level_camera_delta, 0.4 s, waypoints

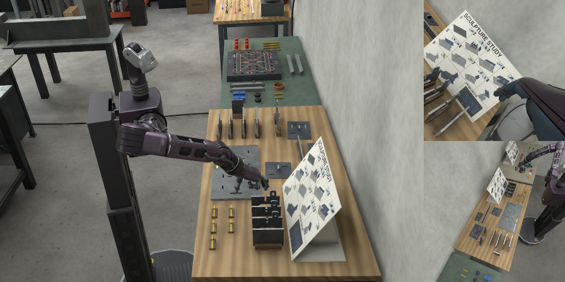R 61 931 1089, 0 100 0, 98 0 18, 81, tips 13 -11 103, 20 89 104, 5 90 105, -8 33 56, -18 32 51. Base. Camera 1246, -4 56 83, 100 7 0

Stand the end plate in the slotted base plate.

R491547458504488506500t500500500i500500500m500500500r500500500l500500500 B500500500
